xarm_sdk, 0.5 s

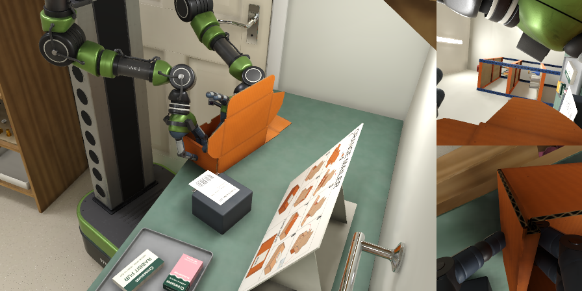R 403 -83 36, 34 19 -92, -5 98 18, 3, tips 0 -10 142, 12 10 146, -12 10 146. L 439 -69 171, 12 -96 25, 3 -24 -97, 126, tips 0 90 138, 12 -74 147, -12 -75 146. Base. Camera 1134 -834 908, -51 59 -62, 75 67 2
right.set_servo_cartesian([403.3, -83.1, 36.1, 168.7, 19.9, 179.0])
right.set_gripper_position(23)
right.move_thumb(0.0, -10.3, 142.3)
right.move_index(11.5, 10.4, 145.7)
right.move_middle(-11.5, 9.9, 145.7)
left.set_servo_cartesian([439.1, -69.2, 170.9, -75.7, 0.2, -172.8])
left.set_gripper_position(850)
left.move_thumb(0.0, 89.8, 137.7)
left.move_index(11.5, -74.2, 146.6)
left.move_middle(-11.5, -74.5, 146.3)
base.move(0.0, 0.0, 0.0)

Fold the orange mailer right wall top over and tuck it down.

right.set_servo_cartesian([403.2, -83.4, 35.5, 168.7, 19.8, 178.9])
right.set_gripper_position(0)
right.move_thumb(0.0, 2.8, 136.3)
right.move_index(11.5, -4.4, 138.7)
right.move_middle(-11.5, -8.9, 134.6)
left.set_servo_cartesian([436.2, -58.9, 180.7, -79.2, 0.1, -172.8])
left.move_thumb(0.0, 82.7, 141.8)
left.move_index(11.5, -74.1, 146.7)
left.move_middle(-11.5, -74.2, 146.5)
base.move(-0.1, 0.1, 0.0)
